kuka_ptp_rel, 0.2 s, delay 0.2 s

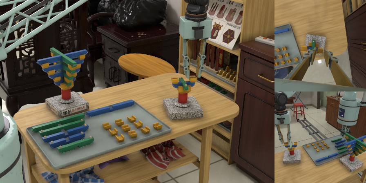R joints -20 69 53 0 58 -49, 1013 360 194, 0 0 -100, 93 -36 0, 37. Torso joints 227. Base. Camera -79 -1015 923, 46 78 -43, 86 -51 -1

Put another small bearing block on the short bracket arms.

PTP_REL {A1 -0.85, A2 -4.11, A3 9.63, A4 -0.27, A5 -5.36, A6 -1.57}
GRIP(39.5)
